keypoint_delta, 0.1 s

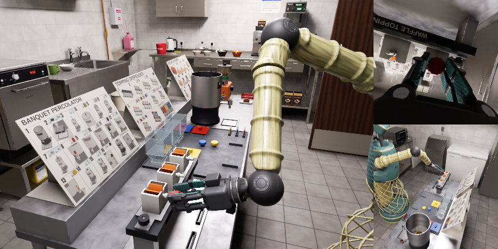R -19 448 571, -90 34 28, -29 0 -96, 38. Base. Camera 614, 0 38 93, 100 0 0

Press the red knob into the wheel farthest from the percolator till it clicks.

R499500501496499488503499510 B500500500
